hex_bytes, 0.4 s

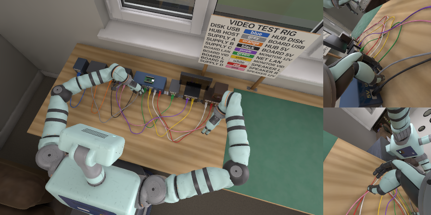R 224 889 247, 0 100 0, -74 0 -67, 30, tips 13 18 104, 20 60 105, 6 61 105. L -157 999 504, 1 100 4, -95 0 31, 13, tips 13 -27 104, 20 -52 106, 5 -52 105. Base. Camera 1792, -1 93 38, 100 1 0

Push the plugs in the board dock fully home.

800800800800800800A05800800800800800800800800800800800800800800800ED98027CA7F38008257F38008187EF800800800
